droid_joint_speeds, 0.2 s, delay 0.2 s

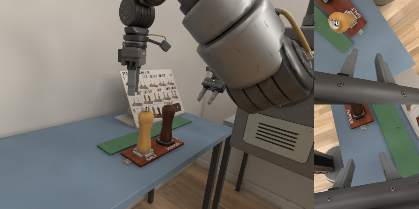R joints 113 64 -118 124 -41 21 -109, 440 -242 163, 5 64 -76, 100 -8 0, 52. L joints 143 33 -126 128 -61 32 -143, 413 244 268, 0 0 -100, -62 79 0, 36. Torso joints 729. Camera -19 605 392, 65 -71 -28, -72 -69 9

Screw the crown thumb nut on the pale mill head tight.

done
